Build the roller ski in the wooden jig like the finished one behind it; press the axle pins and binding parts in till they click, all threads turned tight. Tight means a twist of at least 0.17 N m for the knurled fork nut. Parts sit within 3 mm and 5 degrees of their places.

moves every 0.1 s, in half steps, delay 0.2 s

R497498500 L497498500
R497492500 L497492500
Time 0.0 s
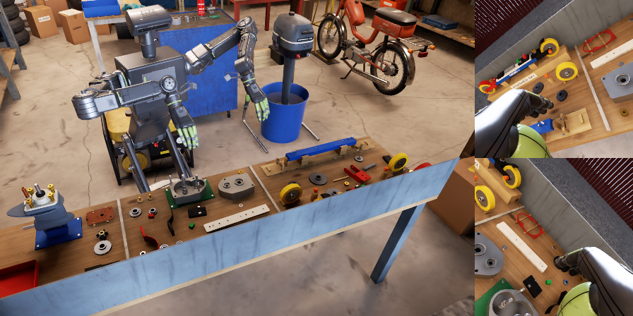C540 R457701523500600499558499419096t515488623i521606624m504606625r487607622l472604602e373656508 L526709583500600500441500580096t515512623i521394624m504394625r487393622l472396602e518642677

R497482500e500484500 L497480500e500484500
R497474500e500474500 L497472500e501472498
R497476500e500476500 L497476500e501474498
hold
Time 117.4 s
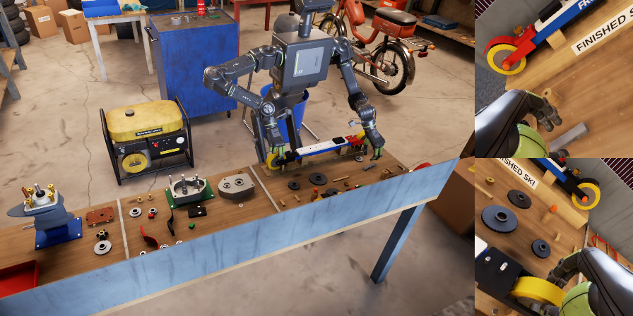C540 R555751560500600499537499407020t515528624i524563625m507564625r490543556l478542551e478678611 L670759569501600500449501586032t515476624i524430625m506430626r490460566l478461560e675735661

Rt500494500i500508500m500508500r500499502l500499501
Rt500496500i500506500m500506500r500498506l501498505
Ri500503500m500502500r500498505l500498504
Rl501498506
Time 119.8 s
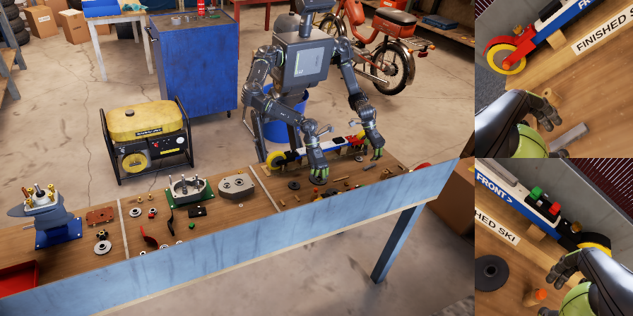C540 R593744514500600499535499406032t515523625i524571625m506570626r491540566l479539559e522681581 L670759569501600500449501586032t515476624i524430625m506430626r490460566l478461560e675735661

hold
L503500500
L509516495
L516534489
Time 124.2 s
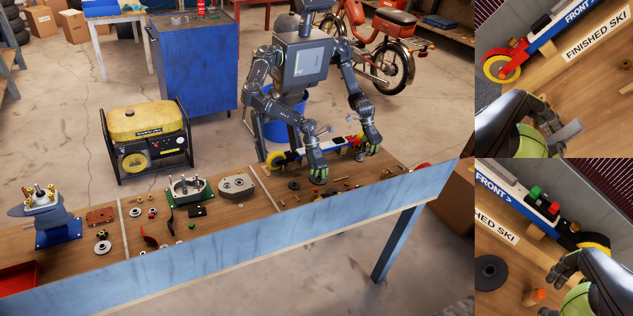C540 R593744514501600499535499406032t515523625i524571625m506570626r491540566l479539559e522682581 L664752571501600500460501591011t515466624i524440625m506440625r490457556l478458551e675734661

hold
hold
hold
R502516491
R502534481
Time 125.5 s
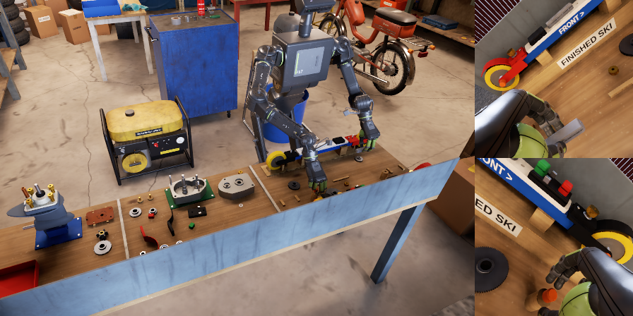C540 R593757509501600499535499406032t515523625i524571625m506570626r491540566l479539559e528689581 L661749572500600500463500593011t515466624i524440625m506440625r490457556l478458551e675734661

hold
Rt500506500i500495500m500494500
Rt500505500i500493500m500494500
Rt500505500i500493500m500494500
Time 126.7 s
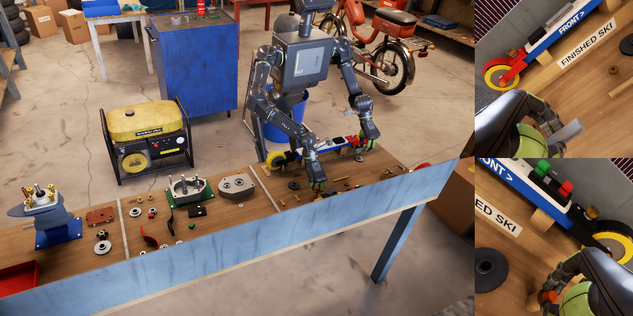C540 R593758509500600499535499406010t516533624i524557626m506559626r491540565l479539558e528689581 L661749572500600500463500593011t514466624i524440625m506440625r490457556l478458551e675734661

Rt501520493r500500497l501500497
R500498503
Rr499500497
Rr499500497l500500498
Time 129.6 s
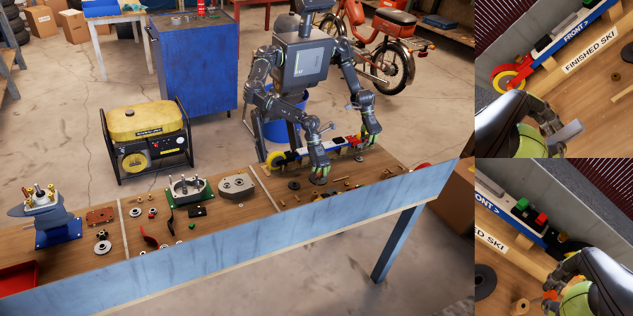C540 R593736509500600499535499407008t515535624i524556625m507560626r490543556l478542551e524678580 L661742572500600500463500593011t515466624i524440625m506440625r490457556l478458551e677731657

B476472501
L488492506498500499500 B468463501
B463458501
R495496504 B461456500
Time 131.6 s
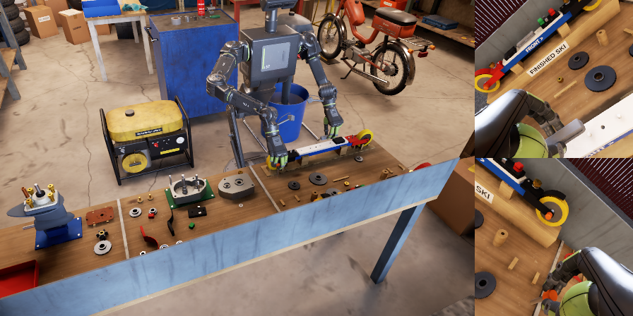C540 R552736524500600499536499407008t515535624i524556625m507560626r490543556l478542551e483678595 L620742587500600500462500593011t515466624i524440625m506440625r490457556l478458551e635731672

R491464548461490495500 L496534502
R489484573458490495500 L500528503
R491500584455488496500 L500518503
R492506585455488496500t504527488m498483491
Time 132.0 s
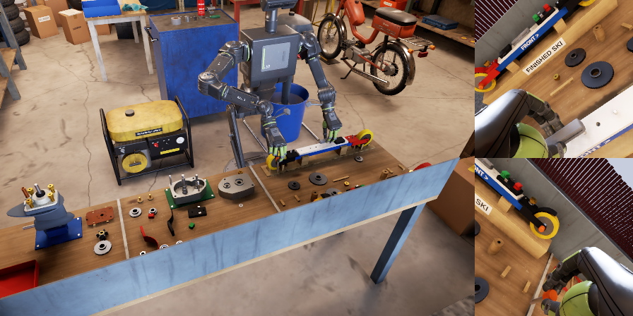C540 R550730532504596473542474413008t515535624i524556625m507560626r490543556l478542551e469679599 L619748587501600500463500593011t515466624i524440625m506440625r490457556l478458551e634733675

R491510584456488494500
R490510585456488494500e458540535
R490512585455488496500e464538533
R491512584455488496500e471538531
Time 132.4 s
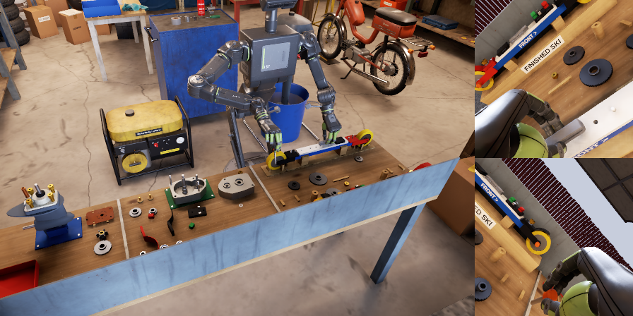C540 R548731549511582444547446430008t516535624i524557625m506559626r490543556l478542551e457688607 L619749587501600500463500593011t515466624i524440625m506440625r490457556l478458551e634734675

R489512583454488495500
R489512583454488495500t502526489i497486494
R488514581455488496500
R489516580455488496500
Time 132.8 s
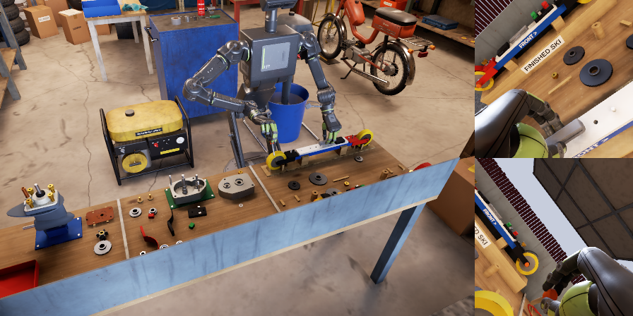C540 R546733566520558421549425457007t517535624i524557625m506559626r490543556l478542551e452696614 L619749587501600500463500593011t515466624i524440625m506440625r490457556l478458551e634734675

R491524577454490497500e508542516
R492536572452490496500e520546510
R496552555454488495500
R498568539455488496500
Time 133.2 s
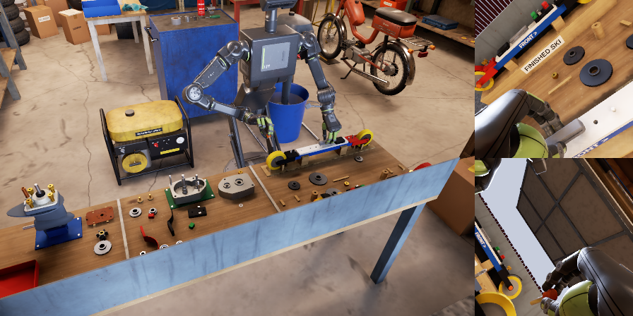C540 R544737582529529409549414488007t517535624i525556625m506559626r490543556l478542551e453706619 L619749587501600500463500593011t515466624i524440625m506440625r490457556l478458551e634734675

R501578518462490496500t500523491i497489495m499485492
R506582502470492497500t499518494i497491497m500487494
R508574493483496499500t500519493i497491496m500487493
R505558494t501523492i497490496m500485493
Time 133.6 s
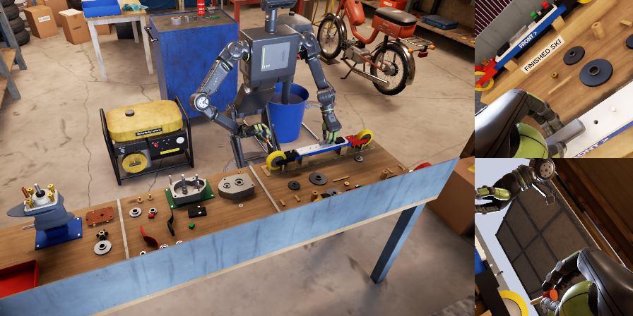C540 R544753587537501407546413517007t516535624i525556625m505559626r490543556l478542551e462719621 L619749587501600500463500593011t515466624i524440625m506440625r490457556l478458551e634734675

R501532496t501526489i497489495m499484492 Lt501484495m499511495
Rt501524491i497490496m499485493
Rt500519493i498492497m500487494
hold
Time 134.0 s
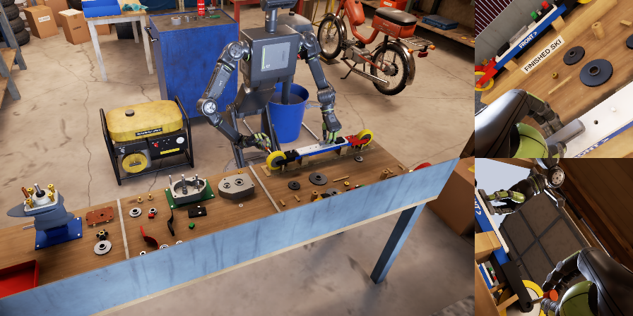C540 R545761586537499407546413519007t516535624i524556625m506559626r490543556l478542551e467724623 L619749587501600500463500593011t515467624i523440625m506441625r490457556l478458551e634734675

hold
hold
hold
R500498500
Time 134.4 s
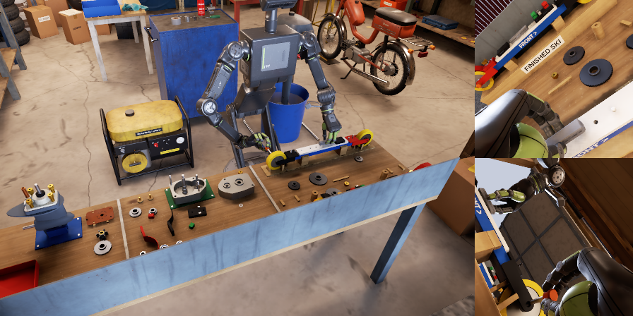C540 R544761585537499407546413519008t516535624i524556625m506560626r490543556l478542551e467724623 L619749587501600500463500593011t515467624i523440625m506441624r490457556l478458551e634734675

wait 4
L496498502501502498500
L496500502
L499502502
L500504503
L500506503t501482494m500509495
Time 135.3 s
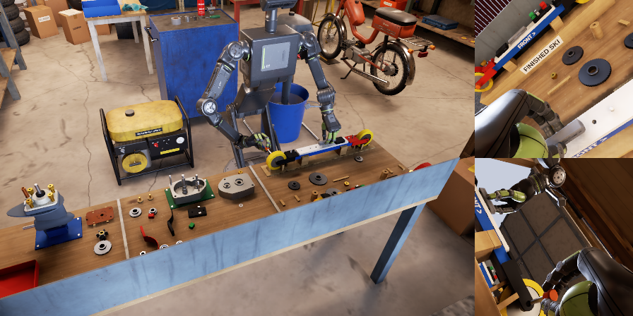C540 R544761585537499407546413519008t516535624i524556625m506560626r490543556l478542551e467724622 L619750587502600501464500593011t515467624i523440625m506441624r490457556l478458551e634734675

L502506501
L502508501
L500508503
L500508503
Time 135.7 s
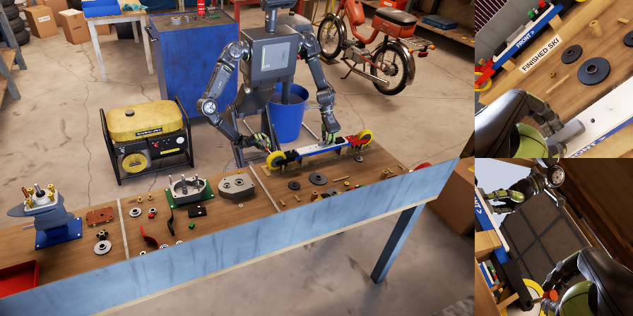C540 R545761585537499407546413519008t516535624i524556625m506560626r490543556l478542551e467724622 L619751587502600501464500593011t515467624i523441625m506441624r490457556l478458551e633734676

L500506503
R502498501 L500506503501500498500
R502498501 L502498501500500500500
hold
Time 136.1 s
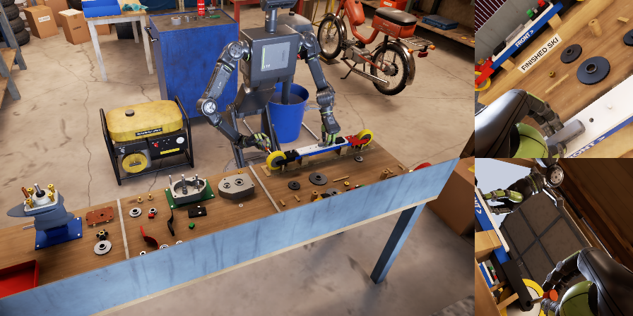C540 R544761585537499407546413519008t516535624i524556625m506560626r490543556l478542551e467724622 L619752587502600500464500593011t514467624i523441625m506441624r490457556l478458551e633734676

hold
hold
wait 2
L500500503501500498500t502474490i498511496m499513494
L500506503t504463481i497517492m499518490
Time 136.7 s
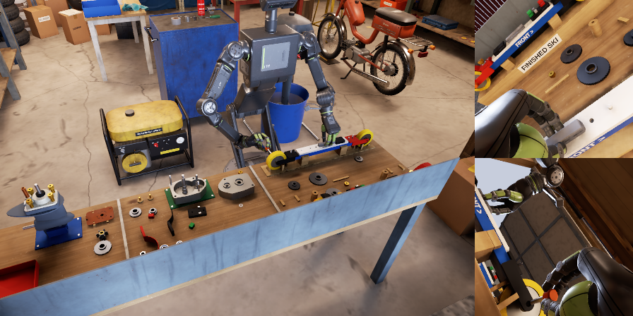C540 R545761585537499407546413519008t516535624i524556625m506560626r490543556l478542551e467724622 L619752587502600500464500593011t514467624i523441625m506441624r490457556l478458551e633734676

L500512503t504462481
L502518504i497518492m500519490
L502524504m502517491
L504530505t506462481
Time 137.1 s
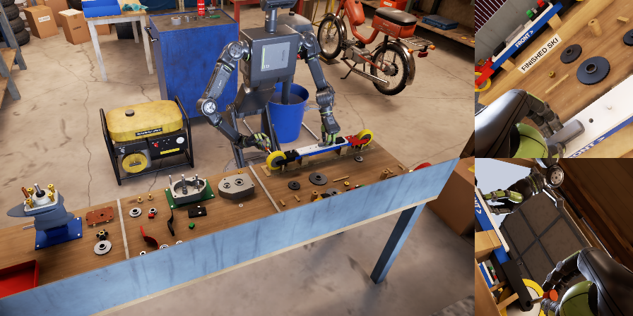C540 R544761585537499407546413519008t516535624i524556625m506560626r490543556l478542551e467724622 L618752586503600500464501593010t513466624i522442624m503442623r490457556l478458551e633734676

L505532504t507463481i499516493m502515493
L506536505
L506538505
Lt505465483i498515494m501514494
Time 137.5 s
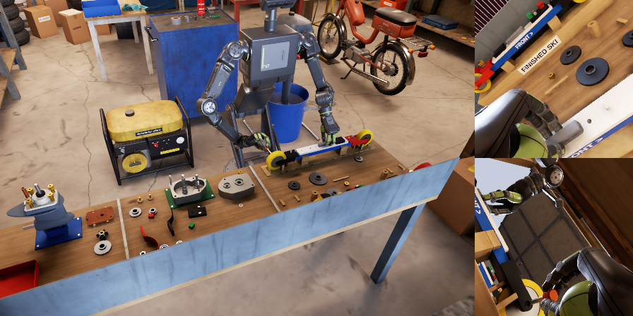C540 R544761586537499407546413519008t516535624i524556625m506560626r490543556l478542551e467724622 L618753586503600499464502593010t513467624i522442624m503442623r490457556l478458551e633734676

Lt504470487i498512496m500512496r500500501
Lt503475490i499509497m500509497l501501501
Lt502480493i500507498m500507499r500501502l501501502
L502534504t501488497i500504499m501504500l500500501
L502522504503500500500t500497500i499501500m500501500r500500499l500499499
L499512504t500501500i499498500m500498500
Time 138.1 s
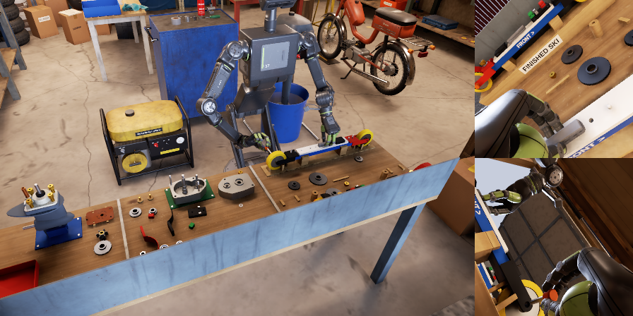C540 R544761586537499407546413519008t516535624i524556625m506560626r490543556l478542551e467724622 L619753586503600499464502593010t515468624i524442624m505443623r490458557l479459552e633734676

L499504504500500500500t500503500i499496500m499496501
L500500503t500508499i500492500m500491501r500500501l500501501
L502498504t501509500i500490501m501489502r500500503l500500503
L500490503i501494500m501493501r500501504l500502505
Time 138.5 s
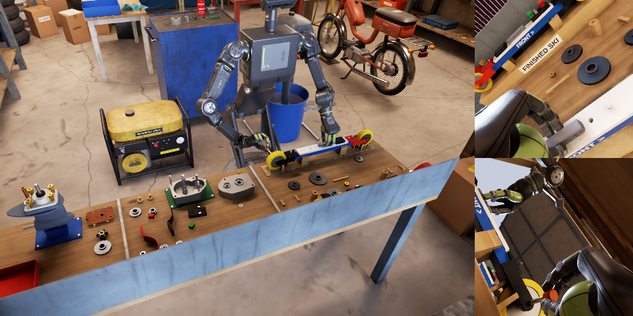C540 R545761585537500407546413519008t516535624i524556625m506560626r490543556l478542551e467724622 L619753586504600499464502593015t514470624i523439625m505440623r490457556l478458551e633735676

L499474504t500503500i501498500m501497501r500502506l500501503
L498456503t500496500i501501500r500502507l501502506
L498446503502500501500t501483497i500507499m500506499r500501504l501501503
L499452502503500502500t500497500i499500500m500501500r500500503l501501504
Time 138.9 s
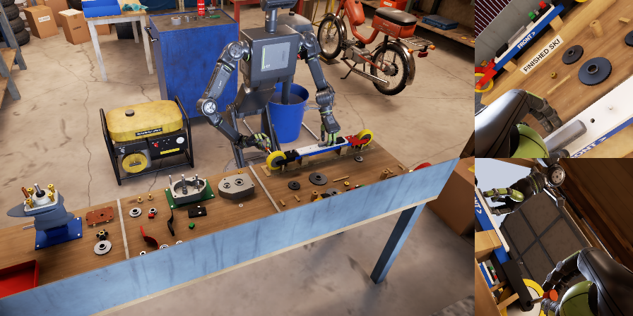C540 R545761585537499407546413519008t516535624i524556625m506560626r490543556l478542551e467724622 L619749587504600499464502593031t515477624i524431625m506431625r490459562l478460555e633734675

Rt499519493i498492497m499486493 L500472503t501484496i499508498m500508498r500500499l501500500
Lt499506502i500498501m500499501r500500501l500500501
hold
L500500503
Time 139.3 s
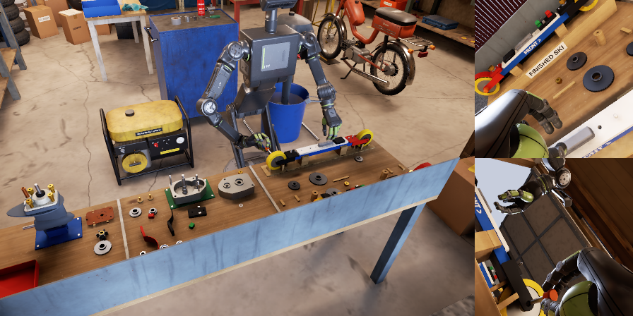C540 R545761585537499407546413519008t515535624i524556625m506560626r490543556l478542551e467724622 L618742587503600500464501593014t516465622i523437624m506436624r490460565l479461559e633731672

hold
R505500504502502501500
R506500502
R506498499502502501500
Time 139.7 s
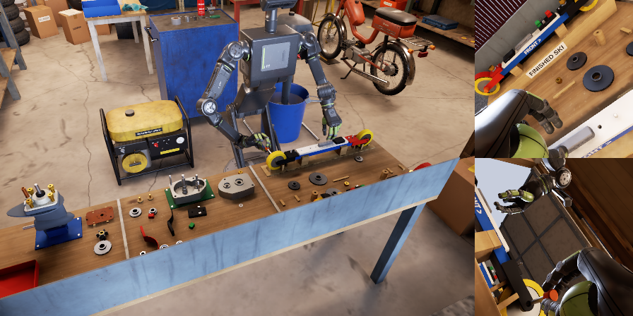C540 R545761585537500407546413519008t515535624i524556625m506560626r490543556l478542551e467724623 L618742587503600500464501593024t515473625i523434625m506434625r490460566l479461559e633731672

R505498496
R504498495
R502498494
R503498492
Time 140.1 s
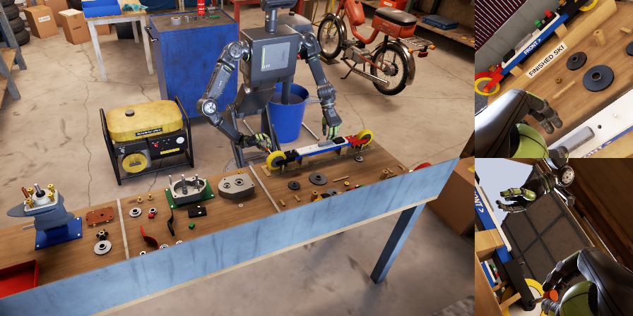C540 R546761585536501407547413517008t515535624i524556625m506560626r490543556l478542551e468724622 L618742587503600500464501593024t515473625i523434625m506434625r490460566l479461560e633731672

R505498494
R505498494
R503498492
R503498492
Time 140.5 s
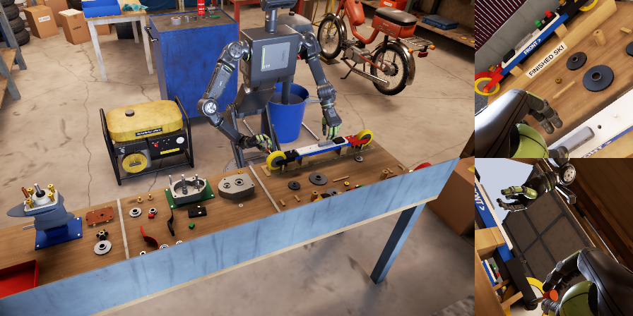C540 R546761583536501407547413517008t515535624i524556625m506560626r490543556l478542551e469724622 L618742587503600500464501593024t515473625i523434625m506434625r490460566l479461560e633732672

R503498492
R505496494
R504496495
hold
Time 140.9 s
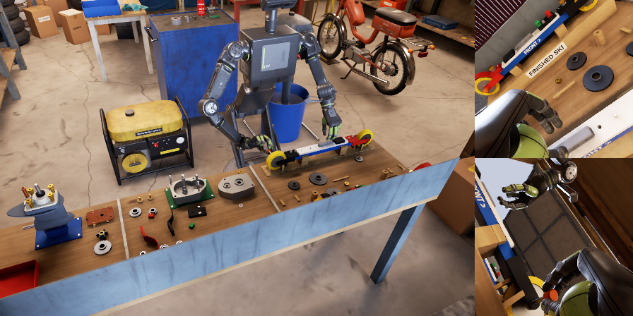C540 R547762581536501407547413517008t515535624i524556625m506560626r490543556l478542551e469724621 L618742587503600500464501593024t515473625i523434625m506434625r490460566l479461560e633732672

hold
hold
R502498501
R502498497
R503498492498498499500
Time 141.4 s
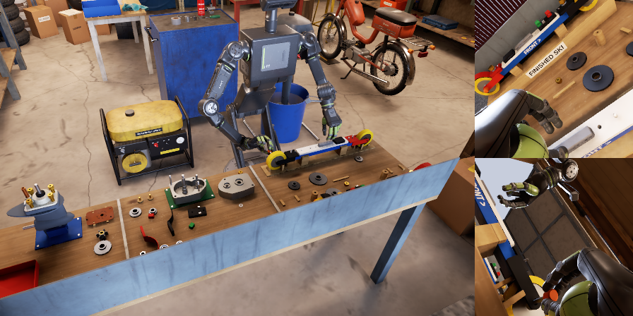C540 R547761580536501407547413517008t515535624i524556625m506560626r490543556l478542551e470724621 L618742587503600500464501593024t515473625i523434625m506434625r490460566l479461560e633732672

R502498491
R503498492
R503498492500498500500
R503498492
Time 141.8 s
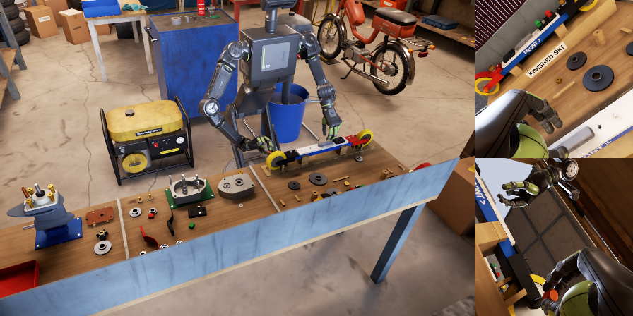C540 R548761578537500407546413518008t515535624i524556625m506560626r490543556l478542551e470724621 L618742587503600500464501593024t515473625i523434625m506434625r490460566l479461560e633732672

R503498490499498502500t500520493i497491497m500485492
R504498488t500523491i497490496m500484491
R505496486t501526490i497489496m499483491
R507496488t501527488i497489495m499482490
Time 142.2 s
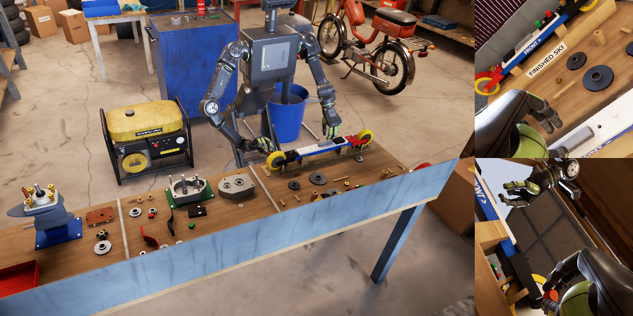C540 R548762576538500408547414519008t515534624i524556625m506559626r490543556l478542551e471724620 L618742587503600500464501593024t515473625i523434625m506434625r490460566l479461560e633731672

R507498488
R507496485t502527489
R506498482m496484492
R507496480t506529489i498493497m495485493
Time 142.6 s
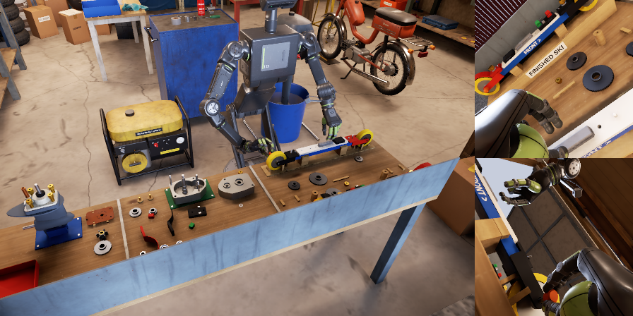C540 R549762575538500408546413519008t512533624i523553624m510559625r490543556l478542551e472724620 L618742587503600500464501593024t515473625i523434625m506434625r490460566l479461560e633731672

R510496477
R510496475t509529489i499494498m498483492
R508496476
R509494479i499491497m498482491
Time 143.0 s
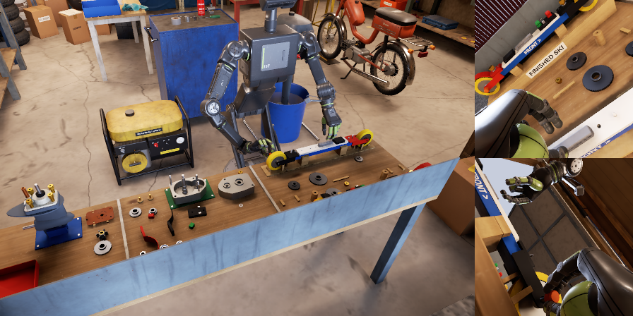C540 R550762573538500408546414519008t512534624i523554624m507560625r490543556l478542551e473724619 L618742587503600500464501593024t515473625i523434625m506434625r490460566l479461560e633731672

R507496480
R507496480
R509494482498500499500t502525489i497490496m504482490
R509494482t498522490m505482490
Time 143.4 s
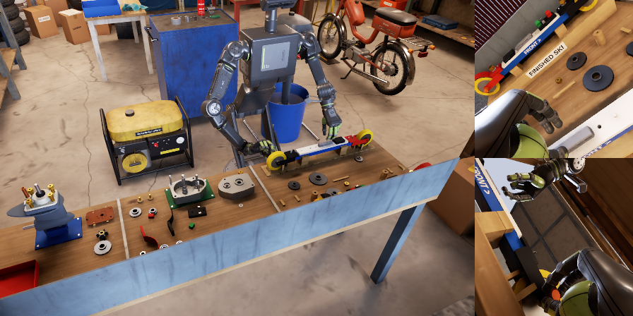C540 R551762570538500408547414519001t519539624i524554625m500557624r490543556l478542551e474724619 L618742587503600500464501593024t515473625i523434625m506434625r490460566l479461560e633731672

R507494480t498524489i497489495m505489496
R507494480
hold
R507496480
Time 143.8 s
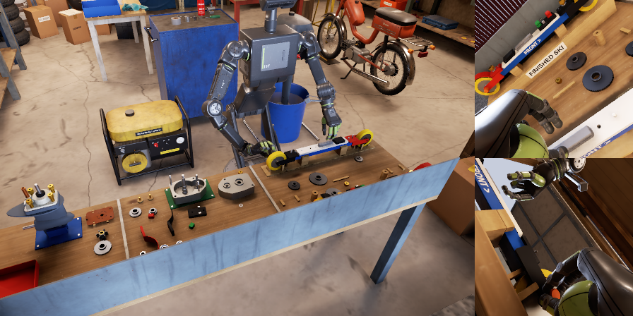C540 R551762569539500408546413520002t520538624i523554624m504559625r490543556l478542551e475724618 L618742587503600500464501593024t515473625i523434625m506434625r490460566l479461560e633731672

hold
R501498498
hold
Rm501485493
hold
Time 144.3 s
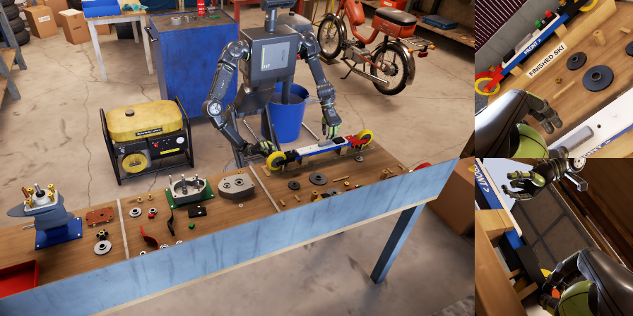C540 R551762569538499408546413520003t520539624i524554625m504559625r490543556l478542551e475724619 L618742587503600500464501593024t515473625i523434625m506434625r490460566l479461560e633731672

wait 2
R502496497t499517493i498492497m502489496
R503496500t499505498i499498499m501497499
Rt500499500i500501500m500501500
R502498501t500497500i500503500m499503500
